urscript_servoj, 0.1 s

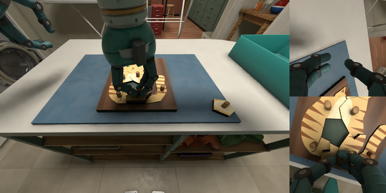R joints 81 26 -75 105 -110 92 -21, 360 18 58, 5 -5 -100, 44 -90 7, 2, tips 0 -10 145, 12 8 146, -12 10 146. L joints 59 80 -57 126 -134 66 53, 499 286 141, 60 1 -80, 76 -30 57, 26, tips 0 22 146, 12 -21 147, -12 -21 147. Torso joints 473. Base. Head 0 50. Camera 185 0 240, 64 0 -77, 0 -100 0
servoj([1.4092, 0.4455, -1.3087, 1.8314, -1.9230, 1.6101, -0.3728]) # right
rq_move(251) # right
set_thumb([0.000, -0.010, 0.145]) # right
set_index([0.012, 0.008, 0.146]) # right
set_middle([-0.012, 0.010, 0.146]) # right
servoj([1.0298, 1.3921, -1.0016, 2.2017, -2.3461, 1.1535, 0.9288]) # left
rq_move(202) # left
set_thumb([0.000, 0.022, 0.146]) # left
set_index([0.012, -0.021, 0.147]) # left
set_middle([-0.012, -0.021, 0.147]) # left
set_torso([0.473])
set_base([0.000, 0.000, 0.0000])
set_head([-0.0014, 0.8733])

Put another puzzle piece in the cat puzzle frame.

servoj([1.4041, 0.4438, -1.3157, 1.8290, -1.9333, 1.6035, -0.3725]) # right
rq_move(255) # right
set_thumb([0.000, -0.009, 0.145]) # right
set_index([0.012, 0.007, 0.146]) # right
set_middle([-0.012, 0.008, 0.146]) # right
set_middle([-0.012, -0.022, 0.147]) # left
